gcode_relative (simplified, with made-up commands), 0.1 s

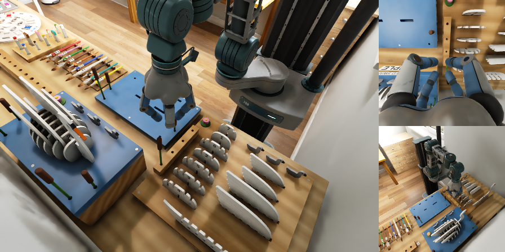R 529 -123 1061, -1 0 -100, 71 70 -1, 30, tips 0 -25 158, 25 0 158, 0 24 157, -25 0 157. Base. Camera 802 110 1491, -52 -31 -80, -59 81 7

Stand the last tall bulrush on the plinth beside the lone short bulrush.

G91 G1 X15.8 Y5.7 Z4.2 A0.0 B0.0 C0.0 S30.0
